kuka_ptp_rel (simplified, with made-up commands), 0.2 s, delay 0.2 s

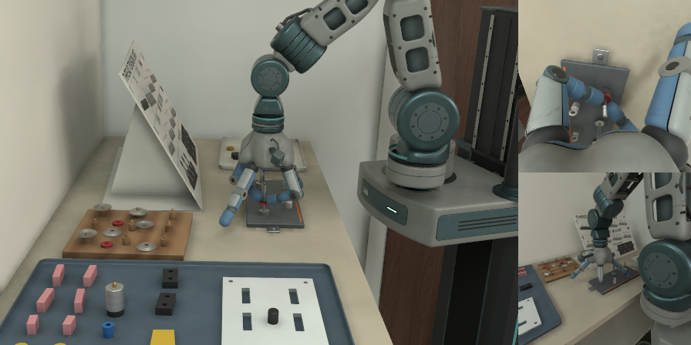R joints -53 74 8 132 0 41 34, 423 32 20, 0 0 -100, 58 -82 0, 10, tips 0 -15 127, 125 0 137, 0 14 128, -124 0 138. Torso joints 550. Base. Camera 873 1170 504, -34 -89 -32, -94 34 4

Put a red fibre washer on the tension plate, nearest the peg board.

PTP_REL {A1 0.08, A2 -0.07, A3 0.68, A4 0.22, A5 0.00, A6 -0.90, A7 0.00}
GRIP(0.0)
